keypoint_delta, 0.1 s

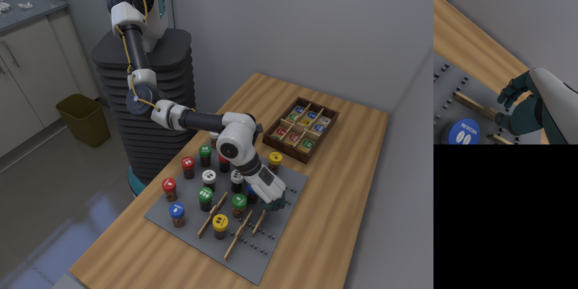R 138 666 416, 0 100 0, 86 0 -52, 14, tips 15 32 125, 24 61 126, 7 61 126, -10 40 66, -21 39 59. Base. Camera 757, 0 72 69, 100 0 0

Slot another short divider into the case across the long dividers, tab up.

R500521500496501502504501496t500499500i500500500m500500500r500500500l500500500 B500500500
